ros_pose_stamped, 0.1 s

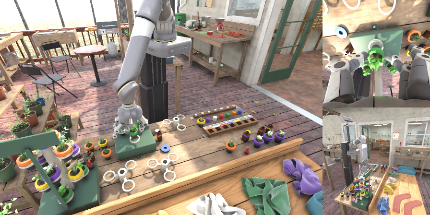R 348 -458 943, -15 8 -98, -50 -86 1, 45, tips 0 -36 176, 30 96 176, 0 32 178, -30 95 176. Base. Camera 965 -741 1520, -66 51 -55, 62 78 -2
pose: {position: {x: 0.3477, y: -0.4580, z: 0.9425}, orientation: {x: -0.962, y: 0.260, z: 0.085, w: 0.020}}
gripper: {position: 0.0446}
thumb: {thumb_x: 0.0000, thumb_y: -0.0355, thumb_z: 0.1757}
index: {index_x: 0.0303, index_y: 0.0957, index_z: 0.1761}
middle: {middle_x: 0.0000, middle_y: 0.0323, middle_z: 0.1781}
ring: {ring_x: -0.0303, ring_y: 0.0950, ring_z: 0.1760}
base: {forward: 0.0000, left: 0.0000, turn_left: 0.000}

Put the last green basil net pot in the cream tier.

pose: {position: {x: 0.3481, y: -0.4572, z: 0.9233}, orientation: {x: -0.962, y: 0.260, z: 0.085, w: 0.020}}
gripper: {position: 0.0297}
thumb: {thumb_x: 0.0000, thumb_y: -0.0251, thumb_z: 0.1729}
index: {index_x: 0.0303, index_y: 0.0953, index_z: 0.1762}
middle: {middle_x: 0.0000, middle_y: 0.0166, middle_z: 0.1732}
ring: {ring_x: -0.0303, ring_y: 0.0946, ring_z: 0.1762}
